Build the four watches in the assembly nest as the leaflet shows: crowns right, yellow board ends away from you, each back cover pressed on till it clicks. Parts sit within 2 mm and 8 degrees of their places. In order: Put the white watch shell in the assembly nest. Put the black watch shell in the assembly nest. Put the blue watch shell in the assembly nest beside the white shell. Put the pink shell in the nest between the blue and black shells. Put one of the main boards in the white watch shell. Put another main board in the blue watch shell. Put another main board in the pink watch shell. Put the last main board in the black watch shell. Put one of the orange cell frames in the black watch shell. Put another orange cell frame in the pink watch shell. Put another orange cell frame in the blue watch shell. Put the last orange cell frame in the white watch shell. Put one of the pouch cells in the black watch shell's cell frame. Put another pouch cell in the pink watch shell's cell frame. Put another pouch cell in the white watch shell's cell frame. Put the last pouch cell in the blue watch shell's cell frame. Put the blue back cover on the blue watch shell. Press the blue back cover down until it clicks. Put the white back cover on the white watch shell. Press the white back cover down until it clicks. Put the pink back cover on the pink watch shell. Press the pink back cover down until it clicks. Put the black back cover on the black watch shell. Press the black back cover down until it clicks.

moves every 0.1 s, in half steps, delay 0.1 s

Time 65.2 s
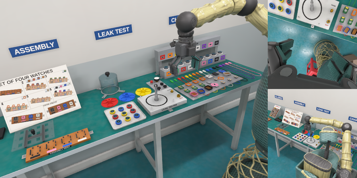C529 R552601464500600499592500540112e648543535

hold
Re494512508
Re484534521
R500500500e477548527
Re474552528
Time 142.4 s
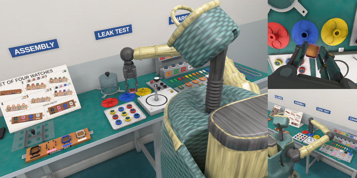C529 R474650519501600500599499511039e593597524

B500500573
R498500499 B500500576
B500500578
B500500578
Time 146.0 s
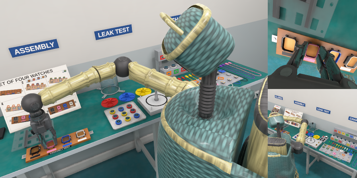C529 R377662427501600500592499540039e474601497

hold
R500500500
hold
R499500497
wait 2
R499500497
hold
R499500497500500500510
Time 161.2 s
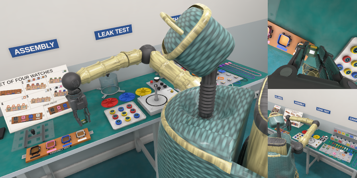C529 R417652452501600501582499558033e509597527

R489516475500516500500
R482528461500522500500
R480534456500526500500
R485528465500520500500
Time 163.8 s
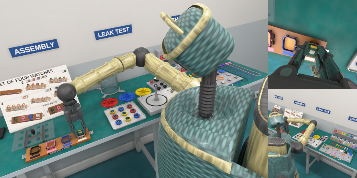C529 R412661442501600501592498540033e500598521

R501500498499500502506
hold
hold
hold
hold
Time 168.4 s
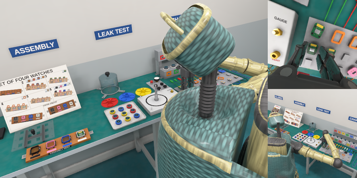C529 R572661526501600500589499546039e681634491

R498512499502500501500
R498510499
R500504500
hold
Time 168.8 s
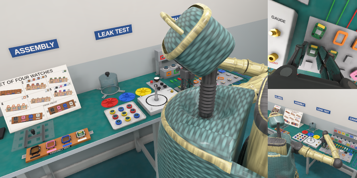C529 R572664526501600501589499546039e681634490

R500500500500500500490
hold
hold
hold
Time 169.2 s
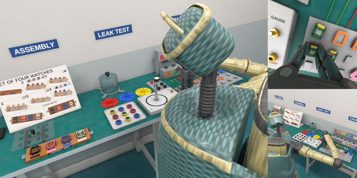C529 R571663526501600501589499546030e681634490

hold
hold
R502504501500500500511
hold
hold
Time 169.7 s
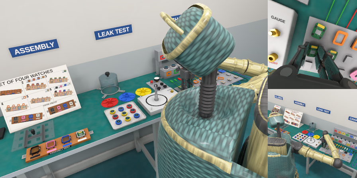C529 R572664527501600501589499546041e682634490

hold
R499494497
R499490497
R498486499
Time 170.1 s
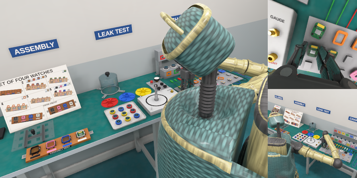C529 R572663526501600501589499546041e682634490

R498482499
R500484500
hold
hold
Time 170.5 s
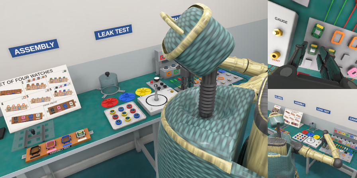C529 R572660527501600501589499546041e681635491

hold
R501506498
R501512498500498500500
R501514498
R500512500
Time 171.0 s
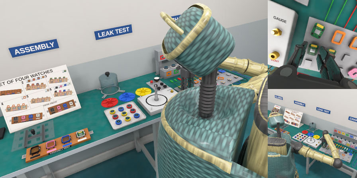C529 R572662527501600501588499547041e682635490

R502508501
hold
hold
R501500498500500500489
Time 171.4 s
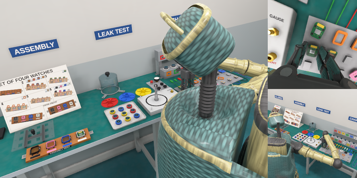C529 R572664527501600501588499547041e682635490

hold
hold
hold
hold
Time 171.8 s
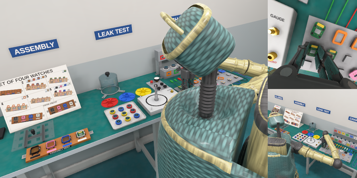C529 R572664527501600501588499547030e682635489

R498498499
hold
hold
hold
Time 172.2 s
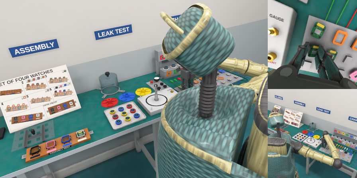C529 R572664527501600501588499547030e682635489

hold
R498498499500500500511
hold
hold
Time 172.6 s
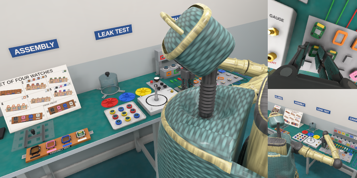C529 R572664527501600500588499547041e682635490

R501500498
R501498498
R500494500
R500488500
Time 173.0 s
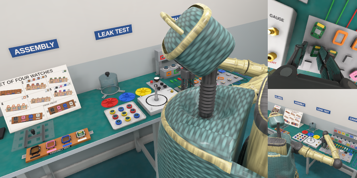C529 R572663527501600500588499547041e682635490

R500484500
R498482499
R498488499
hold
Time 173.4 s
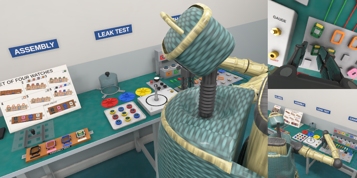C529 R572660527501600501588499547041e681635490

hold
R501496498498518504507
R501492498494538508500
R502490501490562513500e513502480
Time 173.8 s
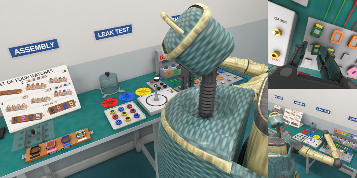C529 R572660527499600499592501538048e682636489

R499494502485580515500e515500476
R500498500478590514500
R503500499476592514500
R504500502473590512500
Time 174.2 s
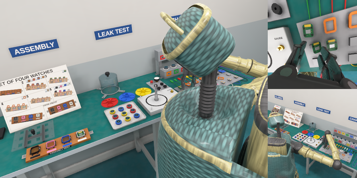C529 R573659527484598490594512470048e686637483

R504500500470588508500e518500469
R503502499469582506500
R502500501472570505500
R502500501479550504500
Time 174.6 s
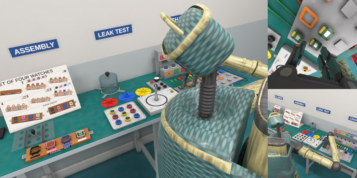C529 R573659527472595483564505423048e689637477

R500500500486530502500e508496486
R498500499493514501500
hold
hold
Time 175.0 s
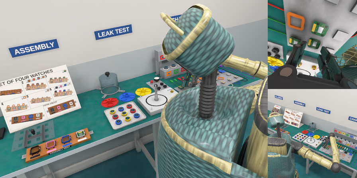C529 R573659527467592481547498412048e690636476

R501498498
hold
hold
R498508499
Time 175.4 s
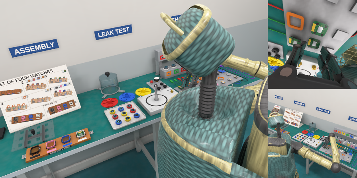C529 R574659527467592481547498412048e690636476

R498516499499500502500
R500518500
R502514501
R500508500
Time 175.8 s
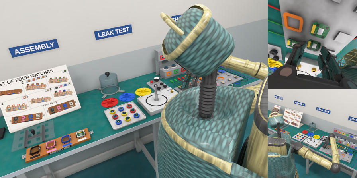C529 R574662527466592480547498412048e690637475

R498504499
hold
R501500498
R503498499502500501489
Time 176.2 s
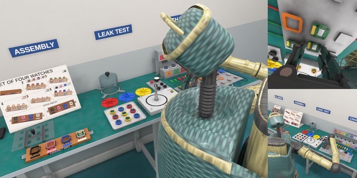C529 R574663527466592480547498412048e690637474

hold
R498500499500500500500
hold
hold
